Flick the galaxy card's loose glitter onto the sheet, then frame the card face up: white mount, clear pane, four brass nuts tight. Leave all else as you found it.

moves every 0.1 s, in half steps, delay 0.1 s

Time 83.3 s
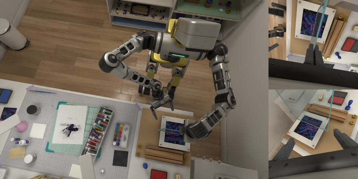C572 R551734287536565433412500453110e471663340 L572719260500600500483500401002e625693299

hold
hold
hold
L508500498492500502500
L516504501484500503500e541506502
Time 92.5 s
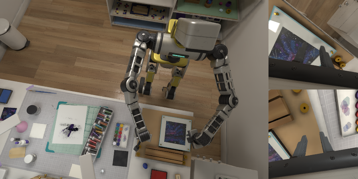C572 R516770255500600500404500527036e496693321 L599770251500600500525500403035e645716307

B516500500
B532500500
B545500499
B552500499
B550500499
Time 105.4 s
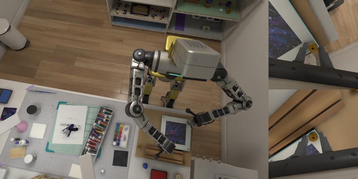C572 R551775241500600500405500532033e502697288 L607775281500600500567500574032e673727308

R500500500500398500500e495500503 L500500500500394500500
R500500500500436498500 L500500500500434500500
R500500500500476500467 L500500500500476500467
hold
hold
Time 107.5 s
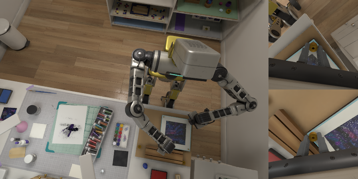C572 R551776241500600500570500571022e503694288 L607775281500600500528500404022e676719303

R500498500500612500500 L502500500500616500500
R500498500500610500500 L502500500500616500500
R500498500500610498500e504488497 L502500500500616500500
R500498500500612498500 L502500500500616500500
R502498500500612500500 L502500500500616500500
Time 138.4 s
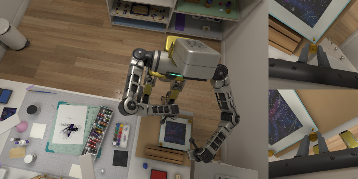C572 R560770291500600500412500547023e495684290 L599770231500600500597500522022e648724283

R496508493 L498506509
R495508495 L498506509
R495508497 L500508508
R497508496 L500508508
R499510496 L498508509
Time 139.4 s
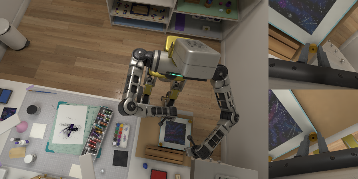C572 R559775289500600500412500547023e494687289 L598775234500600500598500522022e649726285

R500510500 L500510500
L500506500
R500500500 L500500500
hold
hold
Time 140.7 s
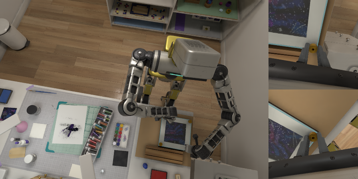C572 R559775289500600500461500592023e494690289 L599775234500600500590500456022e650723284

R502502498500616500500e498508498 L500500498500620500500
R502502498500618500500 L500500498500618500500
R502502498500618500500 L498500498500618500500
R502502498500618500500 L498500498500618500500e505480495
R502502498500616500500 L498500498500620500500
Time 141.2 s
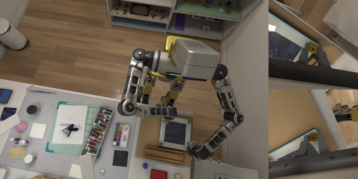C572 R559775289500600501564500577023e492693290 L599775233501600500500500400022e652719282

R502502498500616500500e494510501 L496500499500620500500
R502502498498618500500 L496500499500618500500e501486494
R502502498498618500500 L496500501500618500500
R502500498498618500500 L496500501500618500500
R502500498498618500500 L496500501500620500500
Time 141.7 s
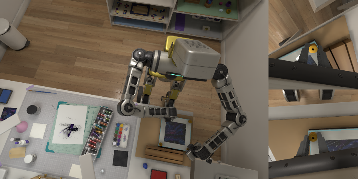C572 R559775289500600501598500479023e491696290 L599776233500600499410500456022e652715281

R500500498500616500500 L496500501502620500500
R500500498500616500500e493514504 L496500503502618500500
R500500498498610500500 L496500503500610500500
R500500498498568500500 L498500502500570500500
R500500498500524500500
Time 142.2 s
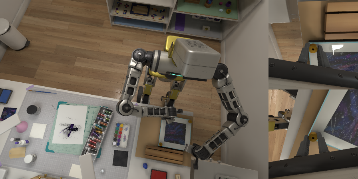C572 R559775289500600500532500405023e489700291 L598776233500600499417500555022e652713280

L498500502500504500500
hold
R502500498500500500510 L498500502500500500510
hold
L500500500
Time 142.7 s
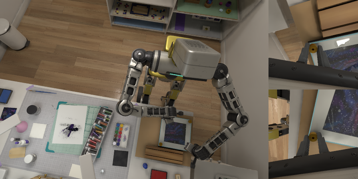C572 R559775289500600500528500404032e489701291 L598776233500600500420500559032e652713280

hold
R500500502500492500500 L502500500500492500500
R500500502500452500500 L502498502500452500500
R500500500500408500500e509484496 L503498504500408500500
R500498500500388500500 L500500502500390500500
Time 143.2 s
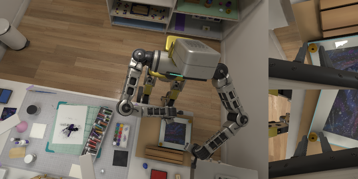C572 R559776289500600501550500414033e490699291 L598775233500600499407500538032e652714281

R500498500500386500500 L500500500500386500500e498506500
R500500502500384500500e507484496 L500500500500386500500
R500500500500384500500 L500498500500386500500
R500500500500384500500e504482497 L500500500500386500500
R500500498500386500500 L500500500500386500500
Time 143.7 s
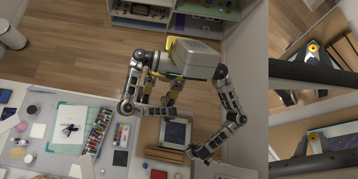C572 R559775289500600500600500504033e491695290 L598775233500600500422500437032e652717281

R500500500502386500500 L500502500500386500500
R500500500502384500500e508488498 L500500500500386500500
R500500500500384500500 L500500500500386500500
R500500500500384500500 L500500500500386500500
R500502500500386500500e505488497 L500502500500386500500
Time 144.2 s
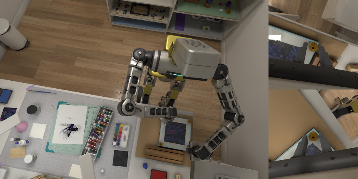C572 R559775289500600501544500590033e493692290 L598775233501600500518500402032e651720283

R500500500500386500500 L500500500500386500500
R500498500500384500500 L500500502500386500500e499512504
R500498500500384500500 L500498500498386500500
R500500500500384500500 L500500500500386500500
R500502500500386500500e504486499 L500502500500386502500
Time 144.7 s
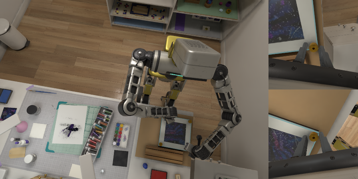C572 R559775289499600500433500574033e494689289 L598775233501600500598499479032e649725284

R500500500502386500500 L500500498500386502500
R500500500502384500500 L500500500500386500500
R500500500500384500500 L500500500500386500500
R500500500500386498500e504490499 L500500500500386500500e491516506
R500500500500386500500 L500500500500386500500
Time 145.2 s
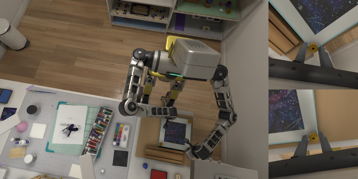C572 R559775289500600500401500486033e495687289 L598775233500600500573500568032e647730286

R500500498500384500500 L500500500500386500500
R500500500500384500500e500492500 L498502500500386500500
R500500500500392500500 L500500500500394500500
R500500500500432500500 L500500500500434500500
R500500500500476500467 L500500500500476498467
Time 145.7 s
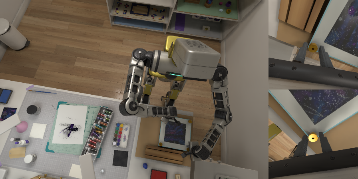C572 R559775289500600500462500407033e496685289 L598775233500600500479500598032e643735288

hold
hold
hold
R500500498500508500500 L500500500500510500500
R500500498500550500500 L500500500500550500500
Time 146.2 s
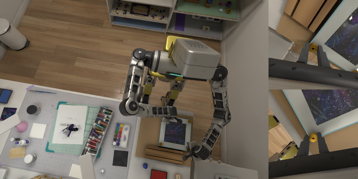C572 R559775289500600500463500407022e496685289 L598775233500600500478500598022e643735288

R500500500500592500500e498502500 L500500500500592500500e519478492
R500500500500612500500 L500500500500610500500
R500500500500616500500 L500500500500614500500
R500500500500616500500e500504500 L500500500500616500500
R502500500500616500500 L500500500500616500500
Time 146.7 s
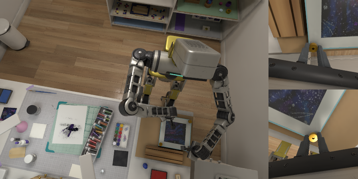C572 R559775289500600500405500470022e495687289 L598775233500600500562500579022e647729286

R502500500500616500500 L500500500500616500500
R502500500500616500500 L500500500500616500500
R502500500500616500500e500504500 L498500500500616500500
R502500500500616500500 L498500498500616500500
R502500500498616500500 L498500498500616500500
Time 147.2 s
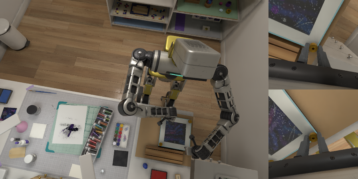C572 R558775289500600501429499571022e494689289 L598775233500600500598500482022e650724284

R502500500500616500500 L498498500500616500500
R504500499500616500500e498508500 L498498500500616500500e506478491
R504500499500616500500 L498498500500616500500
R504500499500616500500 L498498500500616500500
R504498499500616498500e494508501 L498498500500616498500
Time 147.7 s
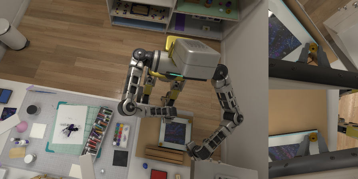C572 R558775289499600501540500592022e493692290 L598775233500600500519500402022e651720282

R504498497500616498500 L498498500500616500500
R504498497498616500500 L498498500500616500500
R504498497498618500500 L498498500500616500500e503480495
R502498498498618498500 L498498500500616500500
R502498498498616500500e494508501 L498498500500616500500
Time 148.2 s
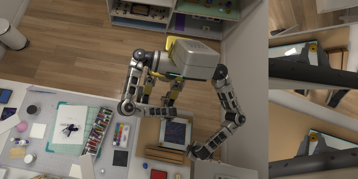C572 R559776289500600501599500517022e491695290 L598775233501600500429500429022e652716281

R502498498498616500500 L498498502500616500500
R502498498498616500500 L498498502500616500500
R502498498498616500500 L498498502500616500500e502482498
R500498498500616500500 L498498502500616500500
R500498498500608500500 L498498502500608500500
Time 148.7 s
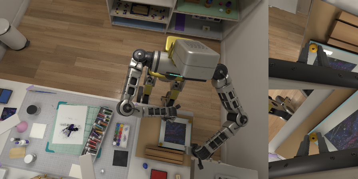C572 R559776289500600500561500421022e490699291 L598776233500600499404500529022e653713280

R502498498498568500500 L498498502500568500500
R502498500498524500500 L498498502500526500500
R502498500500504500500
hold
hold
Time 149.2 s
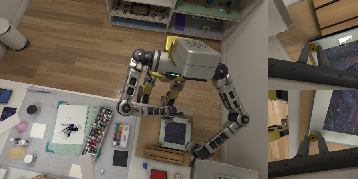C572 R559776289500600500524500403022e489701291 L598776233500600499425500566022e653712280

R502498500500498500511 L498498500500498500510
hold
hold
R498500500500500500500
R498500500500492500500 L500500500500492500500
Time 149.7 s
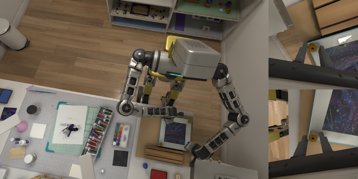C572 R559775289500600500524500403033e489701291 L598775233500600499424500565032e653712280

R500500500500452500500e504486497 L500500500500452500500
R500500502500408500500 L500500500500408500500
R500500500500388500500 L502500500500388500500
R500502500502384500500e507484496 L500500502500384500500
R500500500502384500500 L500500500500384500500
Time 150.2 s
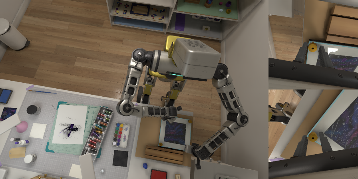C572 R559775289500600500580500439033e491697291 L598775233500600499400500504032e652715281

R500500500500384500500 L500500500500384500500
R500500500500382500500e505484497 L500500500500384500500e498506500
R500500500500382500500 L500500500500386500500
R500500500500384500500 L500500500500384500500
R500500500502384500500e508488498 L498502500500384500500
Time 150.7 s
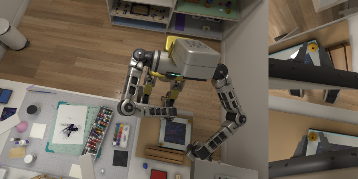C572 R559776289500600500585500553033e492694290 L598775233500600499460500408032e652718281

R500498500502384500500 L500500500500384500500
R500500500500384500500 L502500500500384500500
R498502500500384500500e504488497 L500502500500384502500
R500500500500384500500 L500500500500384500500
R500498500500384500500 L500500502500386500500
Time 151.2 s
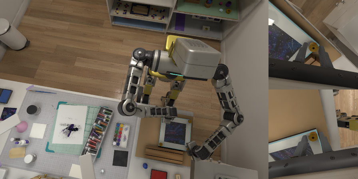C572 R559776289499600501504499600033e494690290 L598776233500600500554500416032e650722283

R500498500500384500500e506486499 L500498500500386500500e497510505
R500500500500384500500 L500500500500384500500
R500500500502384500500 L500500500500384500500
R500500500502384500500e502488500 L500500500500384500500
R500500500500384498500 L498500500500384500500
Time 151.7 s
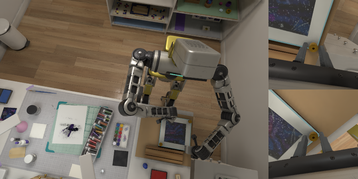C572 R559775289499600501408499540033e495688289 L598775233500600500598500519032e649726284

R500500500500384500500 L500500500500384500500
R500500500500384500500 L500502500498384500500
R500500500500384500500e504490499 L500500500498384500500e491516508
R500500500500384500500 L500500500500384500500
R500500498500384500500 L500500500500386500500
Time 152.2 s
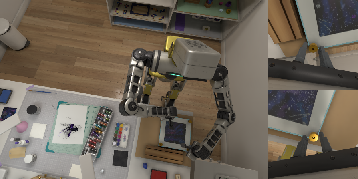C572 R559775289499600500416499446033e496686289 L598775233500600499539501592032e646731286

R500500500502392500500e500494500 L500502500500394500500
R500500500500432500500 L500500500500432500500
R502500500500474498467 L500500500500476500467
L500500500500496500500
hold
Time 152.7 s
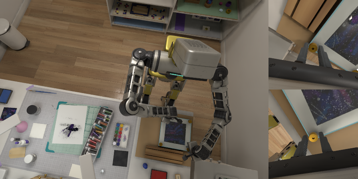C572 R559775289500600500465500406023e496685289 L598775233500600500478500597023e643734288

hold
R500500500500510500500 L500500500500510500500
R500500500500550500500 L500500500500550500500
R500500500500592500500e500502500 L500500500500592500500
R500500500500612500500 L500500500500610500500
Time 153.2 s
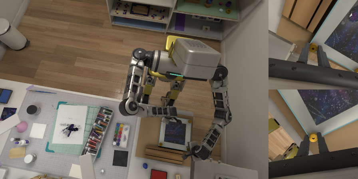C572 R559775289500600500442500418022e495686289 L598775233500600500503500600022e645732287

R500500502500616500500 L500500500500614500500
R500500502500616500500e500504500 L500500500500616500500e518474490
R500500502500616500500 L500500498500616500500
R500500502500616500500 L500500498500616500500
R502500502502616500500e500508500 L500500498500616500500
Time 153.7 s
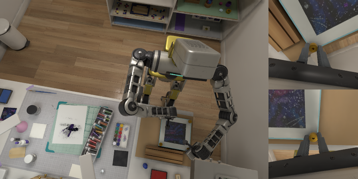C572 R558775289500600499401500513022e494688289 L598775234500600500589500545022e649727285

R502500502502616500500 L500500498500616500500
R502500502500616500500 L498500498500616500500
R502500502500616500500 L498500498498616500500
R504500501500616500500e502508500 L498500498498616500500
R504500501500616500500 L496500499500616500500e504478491
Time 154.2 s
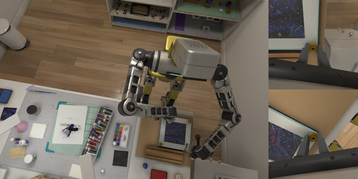C572 R558775289499600500465500594022e494690290 L599775233500600500582500442022e651723283

R504500499500616498500 L496500499500616500500
R504500499500616498500 L496500499500616500500
R504500497500616498500e494508501 L496500501500616500500
R504500497500616498500 L496500501500616500500
R504500497498616500500 L496500501500618500500
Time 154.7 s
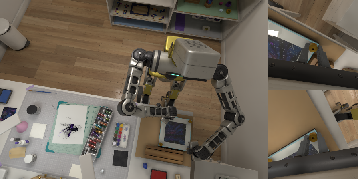C572 R558775289500600501575500567022e492692290 L599775233501600500477500403022e652718281

R504498497498616500500 L496500501500618500500
R501498496498616498500e494512501 L496500503500616500500e501482496
R501498496498616498500 L496500503500616500500
R501498496498616500500 L496500503500616500500
R501498496498618500500e498514502 L496500503502616500500
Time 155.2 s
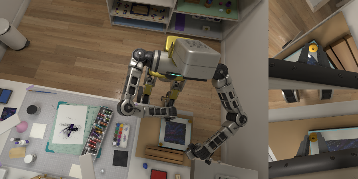C572 R559776289500600501597500475022e491697290 L598775233501600499406500466022e652715281

R501498496498618500500 L496500503502616500500
R499498496498616500500e498514502 L499500504502616500500
R500498498500608500500 L499498504502608500500
R500498498500568500500 L499498504502568500500
L498498502500526500500
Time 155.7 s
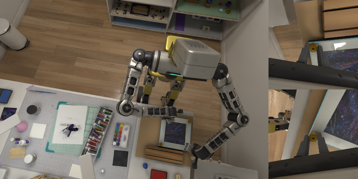C572 R559776289501600501527500404022e489701291 L598775233500600499423500564022e653712280

R502498498498504500500
hold
hold
R502498498500500500511 L500498502500498500510
hold
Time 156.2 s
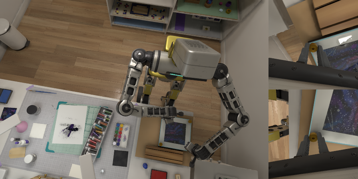C572 R559776289500600500524500403023e489701291 L598775233500600499425500566028e653712280

R500500500500498500500 L500500500
hold
R498500502500492500500 L500500500500492500500
R498500502500452500500e504486497 L500500500500452500500
R498500500500408500500 L500500500500408500500
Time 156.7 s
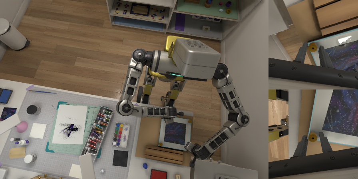C572 R559775289500600500531500405033e490699291 L598775233500600499420500560032e653713280

R500500500500388500500 L500500500500388500500
R500500500500384500500e505482497 L500500500500386500500e498506500
R500500500500384500500 L500500500500384500500
R500500500500384500500 L500500500500384500500
R500500500500384500500e504482497 L498500500500384500500
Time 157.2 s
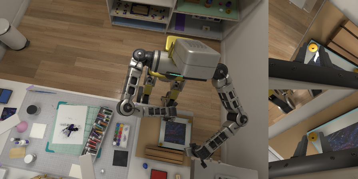C572 R559775289500600500598500479033e491695290 L598775233500600499408500461032e652716281

R500500500500384500500 L498500500500384500500e496510503
R500500500502384500500 L500500500500384500500
R500500500500384500500 L500500500500384500500
R498502500500384500500 L500502500500386500500
R500500500500384500500 L500500500500386500500
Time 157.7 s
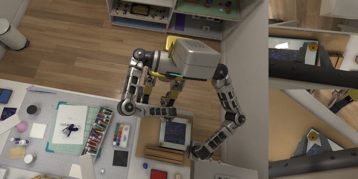C572 R559776289500600500563500577033e492692290 L598775233501600500491500400032e651719282

R500498500500384500500e507486496 L500500500500384502500
R500498500500384500500 L500500500500384500500
R500500500500384500500 L500500500500384500500
R500502500500384500500e508490498 L500500500500384500500e496512503
R500500500500384500500 L500500500500384500500
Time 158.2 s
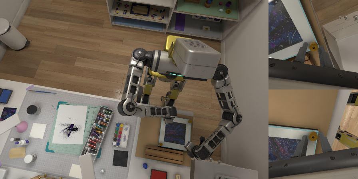C572 R559775289500600501461499592033e494689289 L598775233500600500584500446032e650723283

R500498500500384500500 L500500500500384500500
R500500500500384500500e504488499 L500500500500384500500
R500500500500384500500 L500500500498384500500
R500500500500384500500 L500500500498384500500
R500500500500384500500 L500500500500386500500
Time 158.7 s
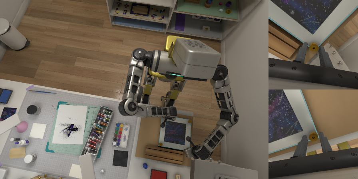C572 R559775289499600500400499508033e495687289 L598775233500600499587500550032e648728285

R500500500500384500500e502488500 L500500500500386500500
R500500500500384500500 L500502500500384500500
R500500500500384500500 L500500500500384500500e489518506
R500500500502392500500 L500500500500392500500
R500500500502432500500 L500500500500432500500
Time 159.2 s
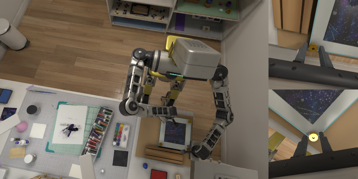C572 R559775289500600500446500416033e496685289 L598775233500600500498500600032e644733287

R500500498500476500467 L500500500498476500467
R500500500
R500500500500500500500
L500500500
R500500500500508500500 L500500500500508500500
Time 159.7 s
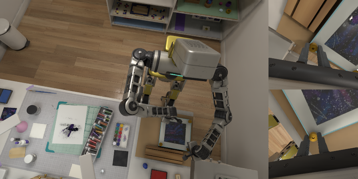C572 R559775289500600500464500407022e496685289 L598775233500600499478501597022e644734288

R500500500500548500500e500496500 L500500500500548500500
R500500500500592500500 L500500500500592500500
R500500500500612500500 L500500500500612500500
R500500500500616500500e500504500 L500500500500616500500
R500500500498616500500 L500500498500616498500
